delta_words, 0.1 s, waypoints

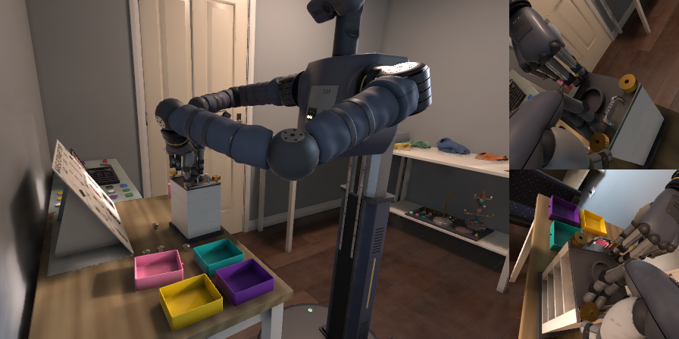R -177 246 909, 0 100 0, 6 0 -100, 20, tips 13 29 124, 24 64 125, 6 65 125, -10 40 60, -22 39 54. L -181 247 761, 0 100 0, 6 0 -100, 20, tips 19 -29 124, 24 -64 125, 6 -64 124, -10 -40 60, -21 -40 54. Base. Camera 437, 1 26 97, 100 -3 0

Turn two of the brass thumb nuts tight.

R near 1 ccw 26 open 7t500497500i500504500m500503500r500500501l500500500 L right 0 ccw 25 open 5t500502500i500497500m500497500r500500501l500500501 B500500500
